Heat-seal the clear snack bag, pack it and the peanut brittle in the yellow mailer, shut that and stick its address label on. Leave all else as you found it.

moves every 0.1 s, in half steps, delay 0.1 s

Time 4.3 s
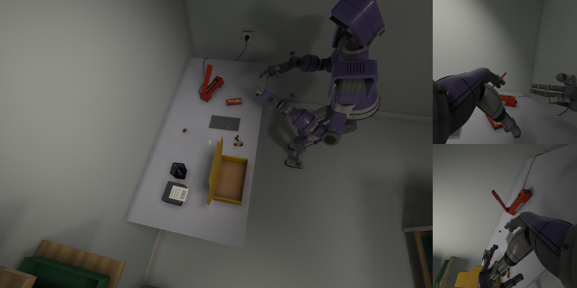C562 R562743505446492416421539548096t515488623i523606624m506606625r490540566e681756539 L554757484481556580586550486096t515512623i523394624m506394625r490460566e642756395

L502574506441512482500e444500508
L495564488443504484500e448498508
L489552474447498486500e452498510
L485542465450494488500e454496508
L484532461454490490500e458494508
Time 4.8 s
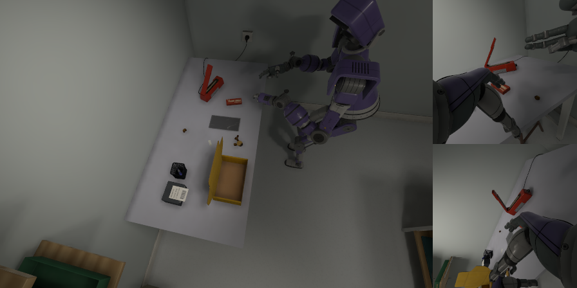C562 R562743505446492416421539548096t515488623i523606624m506606625r490540566e681756539 L553777480498592538591518462096t515512623i523394624m506394625r490460566e625756398

L482524457458488492500e462494508
L484516457464486495500e468494507
L486508461470486497500e472496505
L489502468474488497500e476494505
L491500474480490497500e482496505
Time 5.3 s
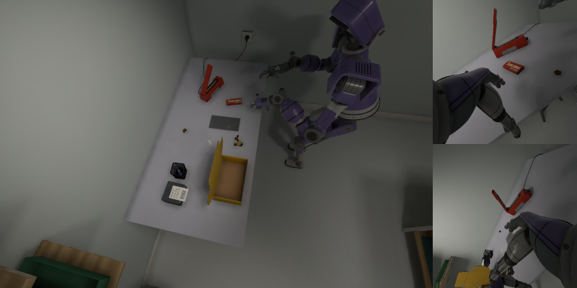C562 R563743505446492416421539548096t515488623i523606624m506606625r490540566e681756539 L549782468500600507595502470096t515512623i523394624m506394625r490460566e617754400

L493498480486492499500e488496504
L496500488492494500500e492498502
L498500496
L498500498498500500500
hold
